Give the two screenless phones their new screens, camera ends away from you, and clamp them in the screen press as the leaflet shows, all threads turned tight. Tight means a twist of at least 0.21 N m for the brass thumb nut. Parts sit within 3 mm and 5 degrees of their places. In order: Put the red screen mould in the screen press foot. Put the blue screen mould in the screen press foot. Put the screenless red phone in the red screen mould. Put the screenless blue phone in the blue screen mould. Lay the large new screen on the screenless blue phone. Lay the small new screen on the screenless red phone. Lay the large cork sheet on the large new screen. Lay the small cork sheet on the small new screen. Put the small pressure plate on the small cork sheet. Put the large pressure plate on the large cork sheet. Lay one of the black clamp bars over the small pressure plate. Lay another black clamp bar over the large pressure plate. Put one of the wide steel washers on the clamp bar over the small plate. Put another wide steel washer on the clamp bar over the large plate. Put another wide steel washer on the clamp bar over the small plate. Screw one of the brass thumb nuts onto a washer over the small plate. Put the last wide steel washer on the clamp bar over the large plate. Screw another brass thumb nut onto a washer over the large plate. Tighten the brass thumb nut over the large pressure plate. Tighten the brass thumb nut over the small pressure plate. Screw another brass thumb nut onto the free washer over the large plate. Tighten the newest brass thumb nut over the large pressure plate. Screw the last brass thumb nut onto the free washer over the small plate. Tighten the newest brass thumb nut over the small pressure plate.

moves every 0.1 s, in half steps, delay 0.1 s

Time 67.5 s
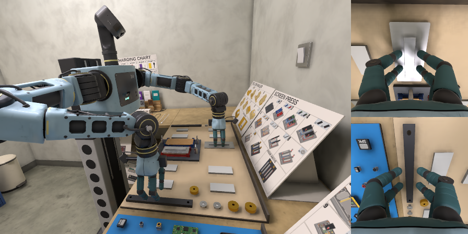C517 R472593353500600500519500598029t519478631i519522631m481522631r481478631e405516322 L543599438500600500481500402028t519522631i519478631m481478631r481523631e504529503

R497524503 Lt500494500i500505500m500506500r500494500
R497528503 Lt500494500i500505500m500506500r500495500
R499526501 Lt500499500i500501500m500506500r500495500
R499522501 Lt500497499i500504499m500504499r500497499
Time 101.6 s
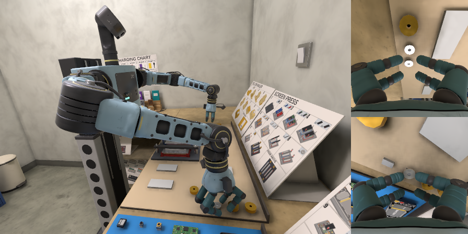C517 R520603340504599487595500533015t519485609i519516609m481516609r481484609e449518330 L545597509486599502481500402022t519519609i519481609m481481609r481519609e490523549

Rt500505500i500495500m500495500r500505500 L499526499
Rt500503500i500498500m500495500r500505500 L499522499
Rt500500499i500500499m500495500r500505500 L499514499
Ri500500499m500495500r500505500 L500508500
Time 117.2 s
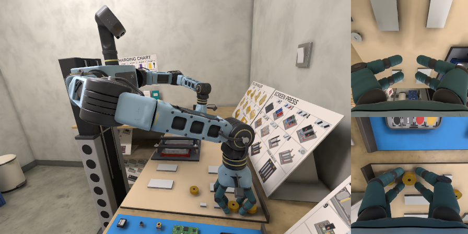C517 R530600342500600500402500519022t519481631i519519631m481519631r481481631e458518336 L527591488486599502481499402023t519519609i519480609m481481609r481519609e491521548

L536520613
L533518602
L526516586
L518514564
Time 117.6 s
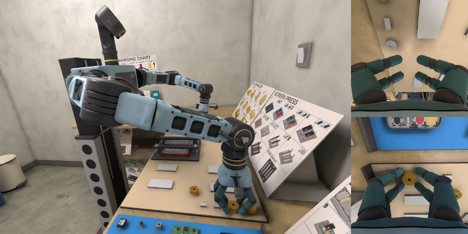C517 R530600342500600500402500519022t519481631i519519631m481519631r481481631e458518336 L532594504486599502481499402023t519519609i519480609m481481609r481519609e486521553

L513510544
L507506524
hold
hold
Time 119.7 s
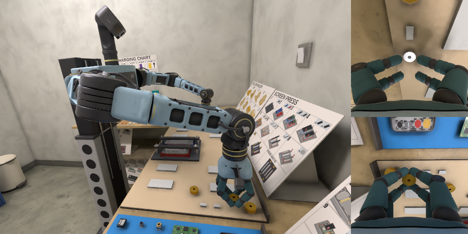C517 R530593342500600500402500519000t519491630i519507630m481507629r481492630e456515334 L535603512487599503481501402023t519519609i519480609m481481609r481519609e484524554

hold
hold
L497500500t500495500i500505500m500505500r500495500
hold
Lt500495500i500505500r500495500
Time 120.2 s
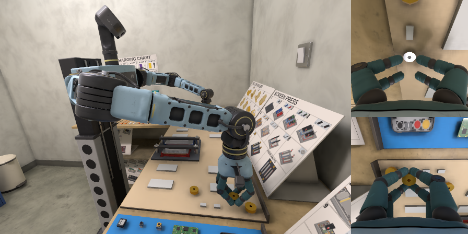C517 R530592342500600500402500519000t519491630i519507630m481507629r481492630e456515334 L535603512487599503481501402017t519516609i519483609m481484609r481516609e484524554

Lt500495500i500505500m500505500r500495500
Lt500495500i500505500m500505500r500495500
Lt500495500i500505500m500505500r500495500
Lt500500499i500501499m500505500r500495500
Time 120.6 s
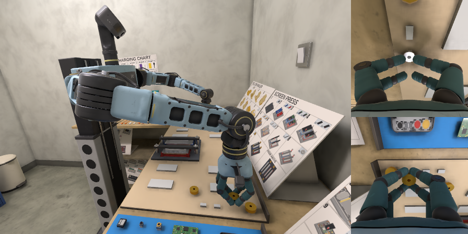C517 R530592342500600500402500519000t519491630i519507630m481507629r481492630e456515334 L535603512487599503481501402011t519513610i519486610m481489609r481511609e484524554

Lm500505500r500495500
Lm500505500r500495500
Lt500497499i500503498m500500499r500500499
L497496500t500495498i500506497m500502497r500498497
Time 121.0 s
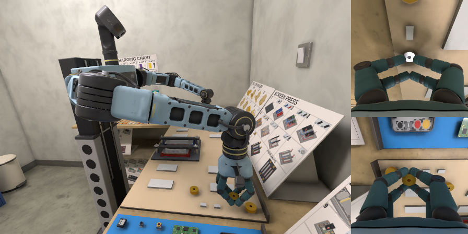C517 R530592342500600500402500519000t519491630i519507630m481507629r481492630e456515334 L535603512487599503481501402011t519513609i519486610m481493609r481507609e484524554

L497494500t500494496i500508495m500504495r500496495
Lt500494496
L500492500
L500490500i500509494m500503498
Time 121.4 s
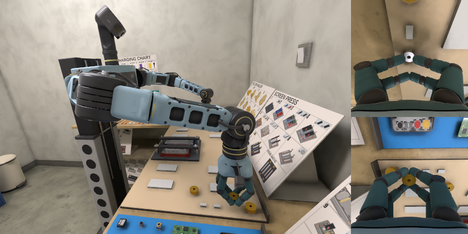C517 R530592342500600500402500519000t519491630i519507630m481507629r481492630e456515334 L535603512487599503481501402011t519512609i519485610m481494607r481506607e484524554

L496486499
L486484491
L475482480
L456480464
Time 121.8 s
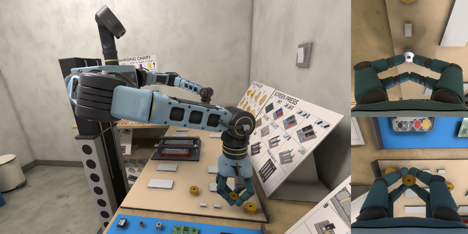C517 R530592342500600500402500519000t519491630i519507630m481507629r481492630e456515334 L534600511487599503481501402011t519512609i519485610m481494607r481506607e484523555

L438480449
L418478432e497488506
L406478422
L397478416
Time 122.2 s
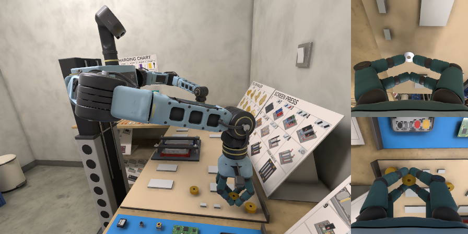C517 R530592342500600500402500519000t519491630i519507630m481507629r481492630e456515334 L521597500488599503481501402011t519512609i519485610m481494607r481506607e483521556

L394478413
L394478413
L394478413
L394480413
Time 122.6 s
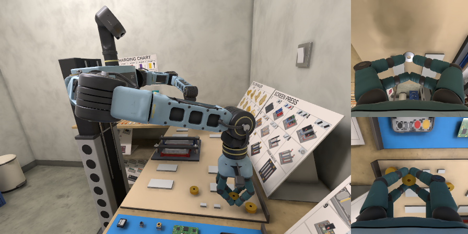C517 R530592342500600500402500519000t519491630i519507630m481507629r481492630e456515334 L504593485488599503481501402011t519512609i519485610m481494607r481506607e485522554

L394482413
L394482413
L394484413
L394484413
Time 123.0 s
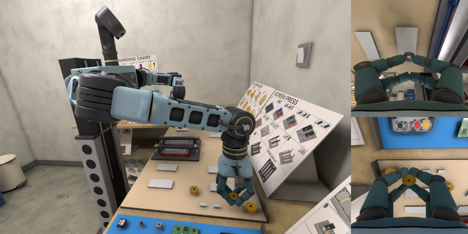C517 R530592342500600500402500519000t519491630i519507630m481507629r481492630e456515334 L488590472488599504481501402011t519512609i519485610m481494607r481506607e491524547

L397488413
L406490422497500503500e540520401
L420494433e530516408
R499498501 L439496453
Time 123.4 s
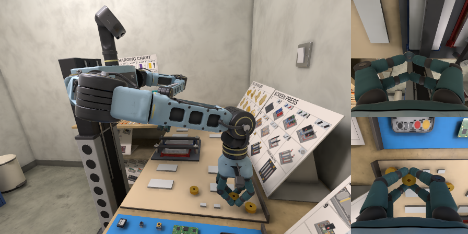C517 R530592342500600500402500519000t519491630i519507630m481507629r481492630e456515334 L472588458487599503481501402011t519512609i519485610m481494607r481506607e499528531

L458500469
L476500484
hold
hold
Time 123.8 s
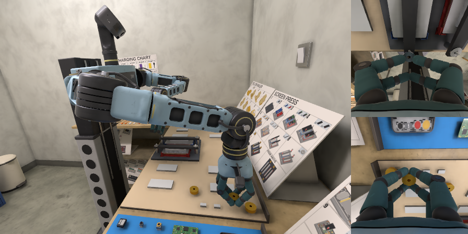C517 R530593342500600500402500519000t519491630i519507630m481507629r481492630e456515334 L465588452487599503481500402011t519512609i519485610m481494607r481506607e502530521

hold
L499500501
hold
hold
L500502503
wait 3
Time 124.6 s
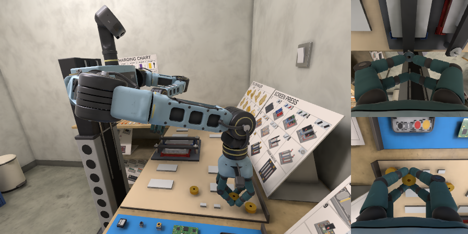C517 R530593342500600500402500519000t519491630i519507630m481507629r481492630e456515334 L465588452486599503481500402011t519512609i519485610m481494607r481506607e502530521

L499502501
L499504501t500495497i500510493
L499508501
L497510503
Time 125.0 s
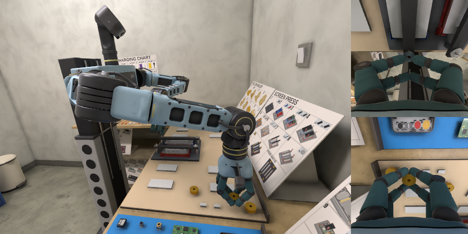C517 R530593342500600500402500519000t519491630i519507630m481507629r481492630e456515334 L465589452486599503481500402011t519513609i519486610m481494607r481506607e502530521

L497510503
L499510501
L499510501
L499510501
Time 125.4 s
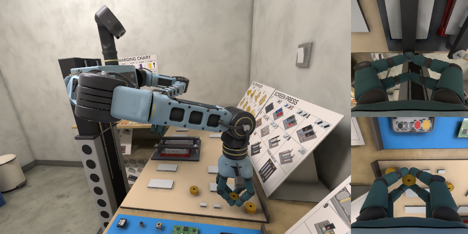C517 R530593342500600500402500519000t519491630i519507630m481507629r481492630e456515334 L465591452486599503481500402011t519513609i519486610m481494607r481506607e502531521

L499510501
L499510501
L499508501
hold
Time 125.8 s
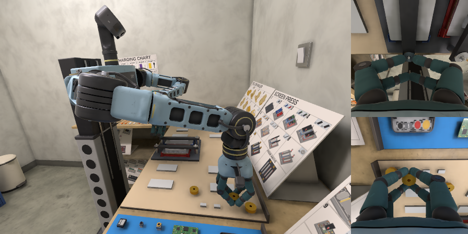C517 R530593342500600500402500519000t519491630i519507630m481507629r481492630e456515334 L465593452486599503481500402011t519513609i519486610m481494607r481506607e502532521

L499502501
hold
hold
Lt500497499i500505497m500502499r500498499
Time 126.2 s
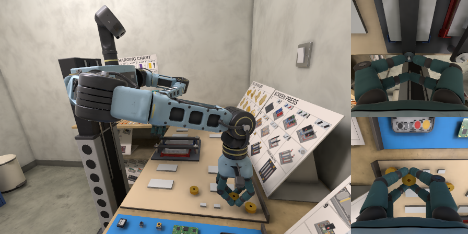C517 R530592342500600500402500519000t519491630i519507630m481507629r481492630e456515334 L465593452486599503481500402011t519513610i519486610m481494607r481506607e502532521

L499496501t500500499i500500501m500500501r500500501
L499486501t500502500i500497500m500498500r500502500
L499476501t500505500i500495500m500496500r500504500
L497464503t500507500i500493499m500490500r500510500
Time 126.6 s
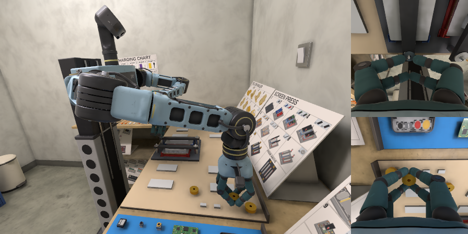C517 R530593342500600500402500519000t519491630i519507630m481507629r481492630e456515334 L465591452486599502481500402015t519515610i519484610m481492607r481508608e502531521

L497460503t500505500i500497499m500490501r500510501
L499462501t500502499m500492501r500508501
L499472501m500495501r500505501
hold
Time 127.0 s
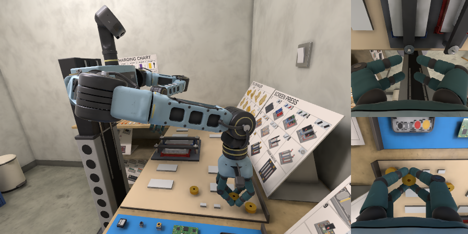C517 R530593342500600500402500519000t519491630i519507630m481507629r481492630e456515334 L465585452486599502481500402023t519519609i519480609m481483608r481517608e502529521

hold
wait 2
Lt500502503i500499502m500498503r500502503
Lt500511513i500489512m500488513r500512513
Lt500527521i500472521m500471522r500529522
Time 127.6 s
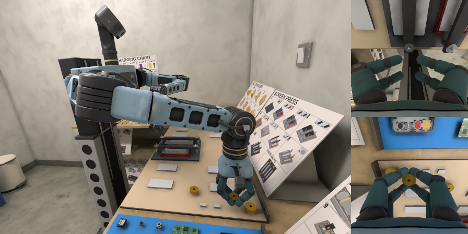C517 R530593342500600500402500519000t519491630i519507630m481507629r481492630e456515334 L465584452486599503481500402024t519520611i519480610m481480610r481520610e503528520

Lt500537518i500460519m500460519r500540519
Lt500535509i500465511m500465511r500535511
Li500479503
Lt500510500i500489500m500489500r500511500
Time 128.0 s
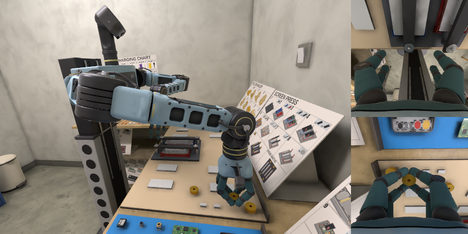C517 R530593342500600500402500519000t519491630i519507630m481507629r481492630e456515334 L465584452486599503481500402108t519563631i519439631m481439632r481561632e503528520

Lt500503500m500495499r500505499
hold
R493496507500498500500 L504496504501496499500t500488500i500511500m500511500r500489500
R486496517500492500500 L515494513501492499500m500512500r500488500
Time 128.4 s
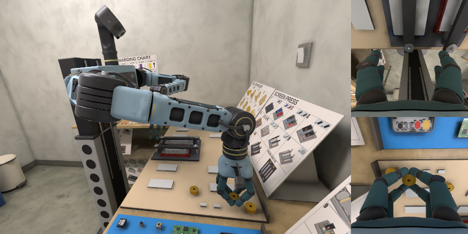C517 R529592342500600500402500518000t519491630i519507630m481507629r481492630e456515334 L465584452486599503482500402111t519564632i519436632m481436631r481564631e503528520

R474492534500482500500 L534492523503482497500t500489500i500511500m500511500r500489500
R462492552499470499500 L555494536503474497500t500490499i500510499m500510499r500490499
R446488570500460500500 L576496546504464496500t500489499i500510499m500511499r500490499
R435488587500452500500 L593500557504456496500t500489500i500510500m500511500r500489500
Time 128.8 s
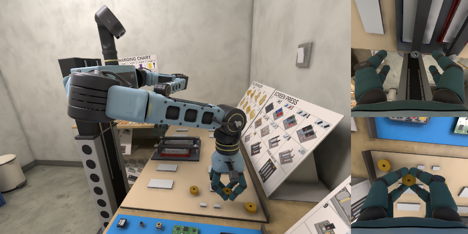C517 R525592348501600500400501507000t519491630i519507630m481507629r481492630e454514333 L472583456487599503492502400085t519550631i519449632m481449631r481551631e502527526

R426486596501446501500e475488486 L603504561504450493500t500488500i500511500m500512500r500488500
R425488600500444500500e482486490 L607506566504448493500t500487500i500512500m500512500r500488500
R422488600500442503500 L610508566506448492500t500488500i500511500m500512500r500488500
R423486601501442501500 L610510566504448493500t500488500i500511500m500512500r500488500
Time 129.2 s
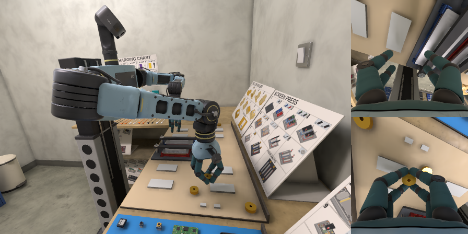C517 R513590364501600499403501476000t519491630i519507630m481507629r481492630e449512329 L489584466489599502522504402057t519535631i519462631m481462631r481538631e496524540

R422486600501442501500 L610512566504448493500t500488500i500512500m500512500r500488500
R423486599501442501500 L610514566504448493500t500489500i500512500m500512500r500488500
R422486600500442503500 L610514566504448493500t500495500i500512500m500507500r500489500
R422486600500442503500e528488517 L610514566504448493500t500497500i500506500m500505500r500494500
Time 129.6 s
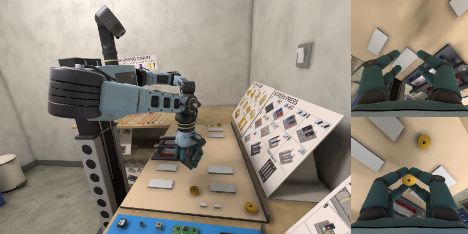C517 R499587383501600499419500441000t519491630i519507630m481507629r481492630e448511329 L511586478492600501554505416028t519521631i519476631m481477631r481523631e489523549

R422486600501444501500 L611514564504448493500i500502500m500501500r500499500
R422488600501444501500 L610514563503448494500t500495499i500505498m500507498r500495498
R422488600501442501500 L610514563501446493500t500499500i500501500m500501500r500499500
R425488600501442501500 L610514563501446493500t500497499i500506498m500506498r500494498e509500489
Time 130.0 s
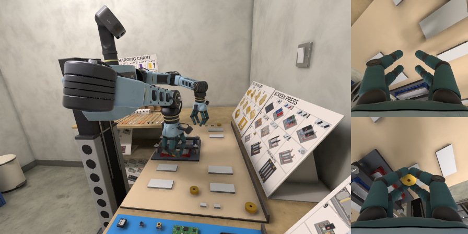C517 R487585398501600499440500420000t519491630i519507630m481507629r481492630e453509332 L528589488494600501575505434022t519518631i519480631m481480631r481519631e488523550

R423490599501442501500 L609514564503446492500t500502501i500500501m500500501r500500501e514498483
R422492600501442501500 L610514563501448493500t500501500
R426494593501446501500 L603512559501452493500r500502501
R435496585501452501500 L592510553501456493500i500499500
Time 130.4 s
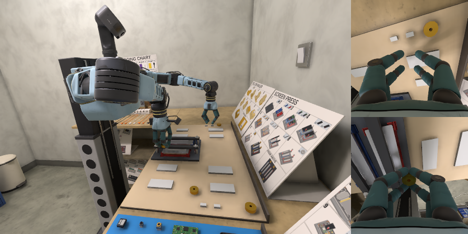C517 R474584415501600500471500404000t519491630i519507630m481507629r481492630e464508341 L547591499497600500592503460021t519519631i519481631m481481631r481518631e490523548

R447498566501462501500 L571508540501466493500
R460500548501472501500 L551506526501474496500
R474500528501482501500 L530504516500484497500
L514502506
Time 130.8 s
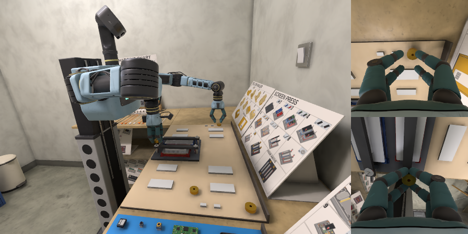C517 R466584427500600500493500400000t519491630i519507630m481507629r481492630e474509354 L560593507499600500598501481022t519519631i519481631m481481631r481519631e494524543

hold
hold
L497498497501500499500
hold
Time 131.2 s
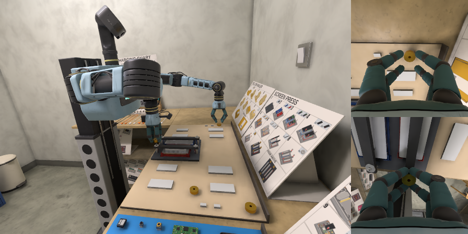C517 R465584427500600500495500400000t519491630i519507630m481507629r481492630e474509354 L561593507499600500598501482022t519519631i519481631m481481631r481519631e494524542

hold
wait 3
L499496496
hold
hold
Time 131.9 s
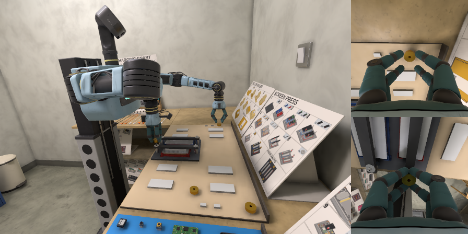C517 R465584427500600500494500400000t519491630i519507630m481507629r481492630e474509354 L561593507500600500598500482022t519519631i519481631m481481631r481519631e494524542

hold
hold
R499502499 L497506500
R499506499 L497514500
R497508497499500499500 L497522500
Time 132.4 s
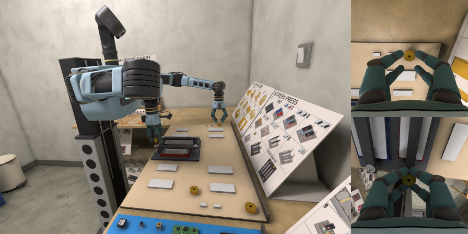C517 R465584427500600500494500400000t519491630i519507630m481507629r481492630e474509354 L561593507500600500598500482022t519519631i519481631m481481631r481519631e494524542

R497510497 L497524500
R497510497 L497524500
R497510500 L497520500
R497508500 L499514499
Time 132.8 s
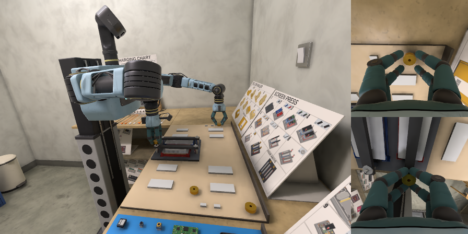C517 R465586427500600499494499400000t519491630i519507630m481507629r481492630e474510354 L561598507500600500598500482022t519519631i519481631m481481631r481519631e494526542

R497506500 L499508499
R499504499
R499502499
hold
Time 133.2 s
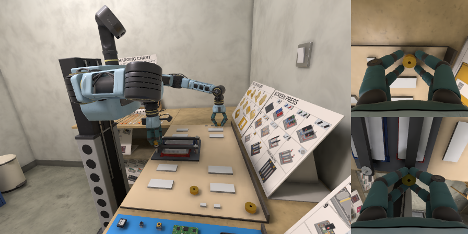C517 R465587427500600500494500400000t519491630i519507630m481507629r481492630e475511355 L561600507500600500598500482022t519519631i519481631m481481631r481519631e494526541

hold
Lt500496500i500505500m500506500r500495500
L499500499
Lt500496500i500505500m500506500r500495500
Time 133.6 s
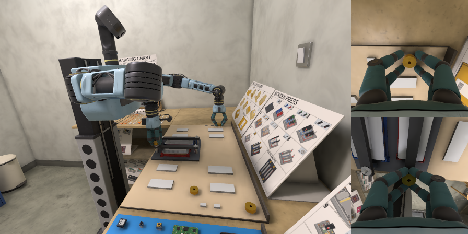C517 R465587427500600500494500400000t519491630i519507630m481507629r481492630e475511355 L561600507500600500598500482018t519517631i519483631m481483631r481517631e494526541

Lt500496500i500505500m500506500r500495500
Lt500496500i500505500m500506500r500495500
L496498499t500496500i500505500m500506500r500495500
Lt500501500i500503500m500501499r500497500
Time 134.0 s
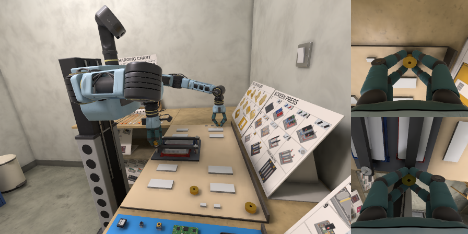C517 R465587427500600500494500400000t519491630i519507630m481507629r481491630e475511355 L561600507500600500598500482008t519512631i519488631m481489632r481512631e495527541

Lt500498499i500505498m500505498r500495498
L499488499t500494497i500509495m500509495r500491495
L497478497t500491496i500512494m500513494r500488494
L492466489500494500500i500510495
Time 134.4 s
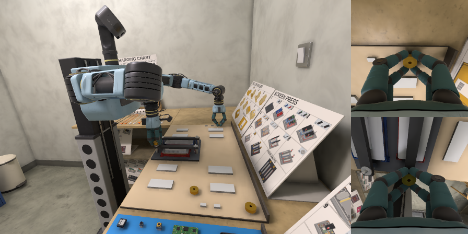C517 R465587427500600500494500400000t519491630i519507630m481507629r481492630e475511355 L561599507500600500598500482003t519511630i519491630m481492630r481509630e494526541

L483464477500486500500t500494498
L471464459500472500500r500490496
L459466442500462500500
L448468425500450500500m500509496
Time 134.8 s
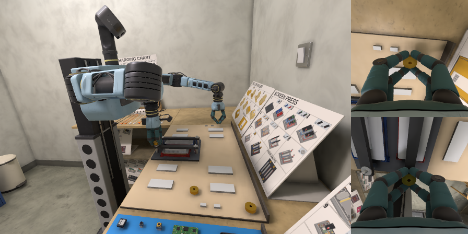C517 R465587427500600500494500400000t519491630i519507630m481507629r481492630e475511355 L557593501500600500600500495001t519509630i519492630m481494630r481508630e494524543

L440472413500442500500
L434474408499436501500
L433476406499436501500e513494482
L431478405499436501500
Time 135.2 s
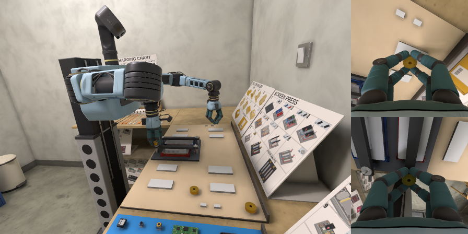C517 R465587427500600500494500400000t519491630i519507630m481507629r481491630e475511355 L548589488500600500597499526001t519509630i519492630m481494630r481508630e494524543

L433480403499436501500
L433482403499434501500
L433484403499434501500
L433486403499434501500
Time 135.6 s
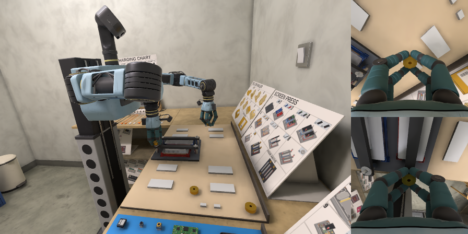C517 R465587427500600500494500400000t519491630i519507630m481507629r481491630e475511355 L537585472500600500580500560001t519509630i519492630m481494630r481508630e497523538

L433488403500434500500
L434488405500434500500
L434490408499436501500
L441494418499442501500
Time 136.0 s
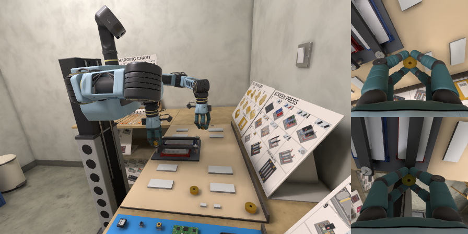C517 R465587427500600500494500400000t519491630i519507630m481507629r481491630e475511355 L524583454501600500547499589001t519509630i519492630m481494630r481508630e502525526

L449496429499452501500
L461498446499464501500
L472500463500474500500
hold
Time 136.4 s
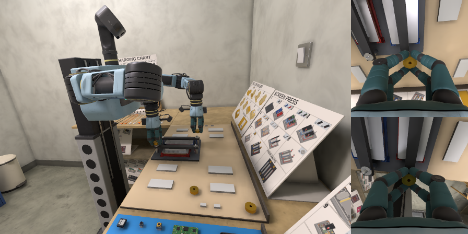C517 R465587427500600500494500400000t519491630i519507630m481507629r481491630e475511355 L517583443500600500524500597001t519509630i519492630m481494630r481508630e503527518

L493500493500494500500
hold
hold
hold
hold
